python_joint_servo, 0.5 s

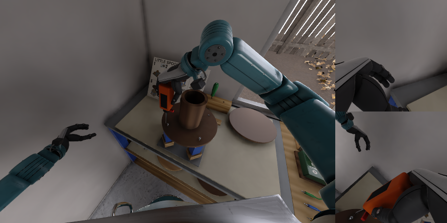R joints 78 31 -56 115 71 -84 20, 442 -45 349, 5 -1 -100, 56 83 2, 29, tips 29 24 124, 23 74 126, 4 62 123. L joints -19 56 -2 121 4 -31 118, 457 344 156, 58 -58 -57, -71 -71 0, 57, tips 15 -11 124, 21 -83 125, 4 -83 125. Torso joints 371. Base. Head -6 48. Camera 126 -8 625, 66 -7 -74, -10 -99 0
right.servo_j([1.369, 0.537, -0.980, 2.013, 1.234, -1.461, 0.346])
right.gripper.move(0.029)
right.move_thumb(0.029, 0.024, 0.124)
right.move_index(0.023, 0.074, 0.126)
right.move_middle(0.004, 0.062, 0.123)
left.servo_j([-0.333, 0.977, -0.031, 2.105, 0.077, -0.540, 2.064])
left.gripper.move(0.057)
left.move_thumb(0.015, -0.011, 0.124)
left.move_index(0.021, -0.083, 0.125)
left.move_middle(0.004, -0.083, 0.125)
torso.move(0.371)
base.move(0.000, 0.000, 0.000)
head.move(-0.100, 0.840)

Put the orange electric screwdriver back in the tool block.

right.servo_j([1.391, 0.528, -0.996, 2.009, 1.222, -1.488, 0.341])
right.gripper.move(0.013)
right.move_thumb(0.028, 0.064, 0.106)
right.move_index(0.020, 0.036, 0.110)
left.move_thumb(0.016, -0.010, 0.124)
left.move_index(0.021, -0.082, 0.125)
head.move(-0.098, 0.840)
